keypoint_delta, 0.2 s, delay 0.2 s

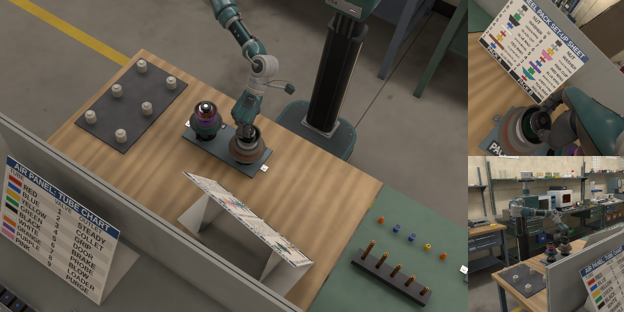R 99 1477 1005, -1 100 -2, -48 -2 -88, 26, tips 10 25 124, 24 64 125, 8 68 126, -10 43 56, -22 42 50. Base. Camera 2506, 3 85 52, 100 -4 0

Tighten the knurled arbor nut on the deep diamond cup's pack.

R501500500497499482498499521t514538484i497480492m497478490r500500500l501499501 B500500500
